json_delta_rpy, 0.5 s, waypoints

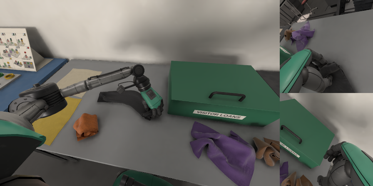R 427 -374 283, 0 0 -100, 98 21 0, 47, tips 15 16 124, 21 78 125, 4 78 125, -13 78 122, -27 80 109. L 421 92 16, 3 4 -100, 47 88 5, 17, tips 16 -35 122, 21 -65 124, 4 -69 124, -13 -67 122, -28 -69 110. Base. Head 19 40. Camera 141 27 478, 62 25 -74, 32 -95 -5

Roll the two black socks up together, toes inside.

{"right": {"position": {"x": 0.0, "y": 0.1, "z": 0.1}, "thumb": {"thumb_x": 0.1, "thumb_y": -0.2, "thumb_z": 0.0}, "index": {"index_x": 0.0, "index_y": 0.1, "index_z": 0.0}, "middle": {"middle_x": 0.0, "middle_y": 0.1, "middle_z": 0.0}, "ring": {"ring_x": 0.0, "ring_y": 0.1, "ring_z": 0.0}, "little": {"little_x": 0.1, "little_y": 0.2, "little_z": 0.0}}, "left": {"position": {"x": 0.2, "y": 0.2, "z": -0.8}, "grip": 0.00, "thumb": {"thumb_x": 1.7, "thumb_y": -15.0, "thumb_z": -3.9}, "index": {"index_x": 0.2, "index_y": 10.8, "index_z": -1.7}, "middle": {"middle_x": 0.0, "middle_y": 8.9, "middle_z": -0.6}, "ring": {"ring_x": 0.0, "ring_y": 7.8, "ring_z": 0.0}, "little": {"little_x": 0.6, "little_y": 8.2, "little_z": 0.0}}, "base": {"forward": 0.1, "left": 0.0, "turn_left": 0.0}}
